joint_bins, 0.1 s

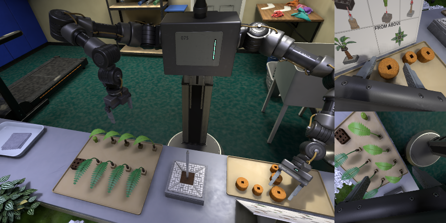R joints 124 50 -129 133 -68 7 -79, 397 -339 271, 0 0 -100, -92 40 -1, 110. L joints 66 61 -113 86 2 8 -108, 573 384 58, 56 -50 -66, -66 -75 0, 70. Torso joints 776. Base. Camera 993 24 845, -73 -17 -66, -17 98 -7

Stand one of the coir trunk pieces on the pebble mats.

128 128 128 128 128 128 128 255 125 126 128 125 130 129 128 161 128 128 128 128
